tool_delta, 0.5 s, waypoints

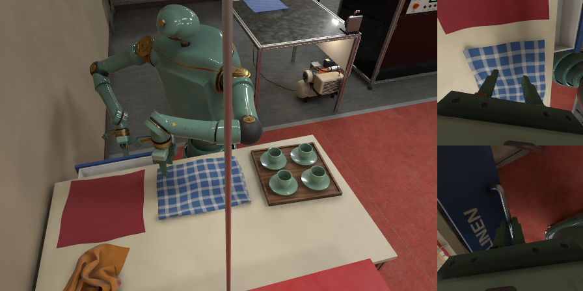R -466 1072 1022, 14 76 -63, -18 65 74, 10. L -211 848 773, -1 100 1, 18 -1 98, 50. Base. Camera 1774, -2 69 72, 100 2 0

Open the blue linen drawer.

R499575438500499501490 L500500500 B500500500
